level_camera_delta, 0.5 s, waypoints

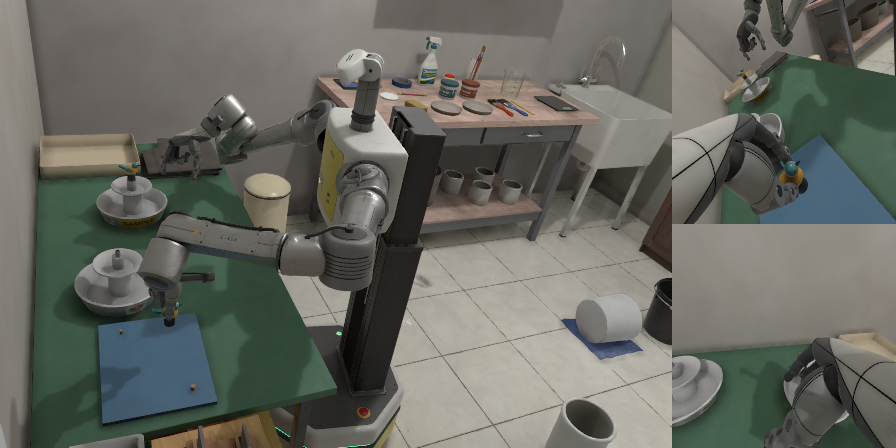R -342 786 1437, -6 87 -48, -99 0 12, 46, tips 12 8 134, 16 93 135, 7 47 80, -11 43 71. L -245 859 944, 1 100 0, 32 0 -95, 18, tips 16 -33 134, 25 -67 135, 7 -66 135, -11 -47 60. Base. Camera 1008, 8 53 85, 99 -15 0

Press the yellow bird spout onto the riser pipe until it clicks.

R500500500500500500499t499500500i500500500m500500499r500500500 L438462568500432501485t501484495i499509497m500508496r500500500 B500500500
